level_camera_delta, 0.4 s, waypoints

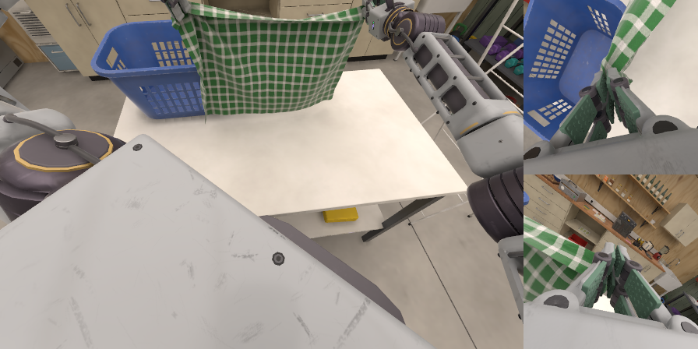R 311 252 735, -14 12 98, 93 -33 17, 2. L -217 231 663, 12 92 38, 82 13 -56, 3. Camera 693, 0 85 53, 100 0 0

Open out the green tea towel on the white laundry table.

R501501499500500500499 L501499499500500500503
